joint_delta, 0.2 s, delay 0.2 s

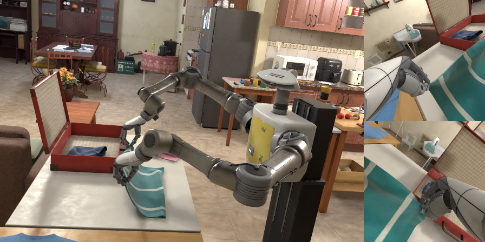R joints 96 72 -97 99 -105 50 -121, 668 -254 138, 1 5 -100, 100 -2 1, 1, tips 18 46 131, 25 62 135, 7 63 135, -11 59 131. L joints 70 60 -60 105 74 -56 46, 713 158 163, -7 -23 -97, -93 36 -2, 0, tips 18 -48 133, 25 -62 135, 6 -57 133, -11 -55 131. Torso joints 606. Base. Camera 830 1331 762, -24 -93 -29, -97 21 11

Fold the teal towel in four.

R482512497560404487579499t500508497i499493497m500496498 L436521498573379544561501t501488495i498511496m500501500r500499500 B500500500
